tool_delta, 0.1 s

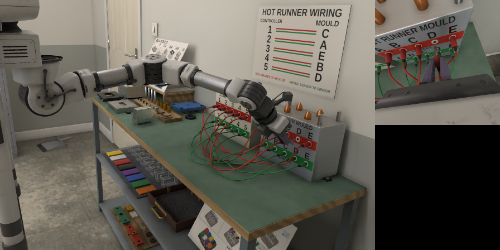R 323 371 975, 60 72 36, 50 2 -87, 14. Base. Camera 505, 1 32 95, 100 -3 0

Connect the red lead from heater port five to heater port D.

R502500505500500500487 B500500500
